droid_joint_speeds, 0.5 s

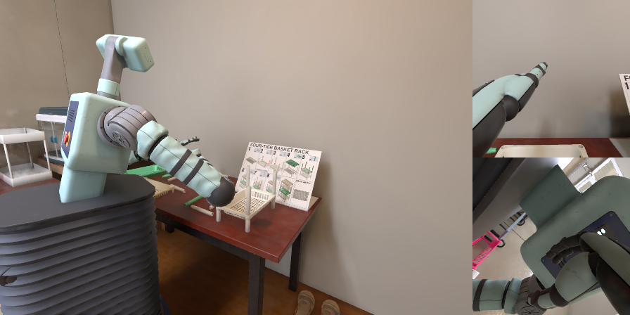R joints 51 42 -56 126 -56 72 -8, 222 32 894, -27 96 7, -95 -28 12, 55, tips 13 5 104, 20 73 105, 5 73 105. L joints 20 39 -15 128 2 -59 114, 569 217 836, 71 -46 -53, -69 -58 -43, 24, tips 47 -87 62, 22 -118 84, 3 -129 86. Torso joints 132. Base. Camera -82 -909 1109, 63 74 -24, 77 -64 2

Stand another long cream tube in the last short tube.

[0.32, -0.03, -0.29, -0.17, -0.45, 0.38, -0.41, 0.32, 0.000, 0.000, 0.000, 0.000, 0.000, 0.000, 0.000, 0.000, 0.000, 0.00, 0.00, 0.00, 0.00, 0.00, 0.00, 0.00, 0.71, 0.000, 0.000, 0.000, 0.000, 0.000, 0.000, 0.000, 0.000, 0.000, 0.000, 0.000, 0.000, 0.000]
